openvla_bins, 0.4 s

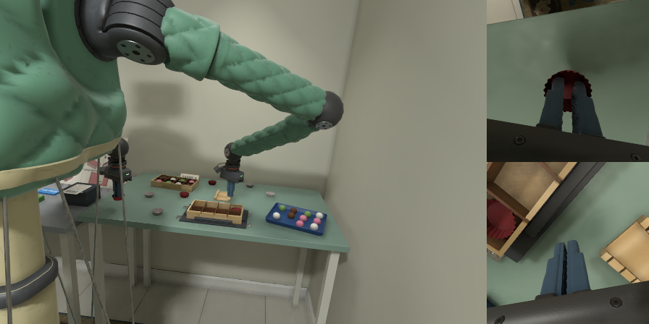R -62 153 1257, -9 96 25, -77 -22 59, 2. L -531 142 1119, -10 96 25, -89 -20 40, 11. Base. Camera 541, 9 -96 -26

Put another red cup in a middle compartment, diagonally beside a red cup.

98 108 199 128 129 128 14 201 135 130 128 128 128 28 128 128 128
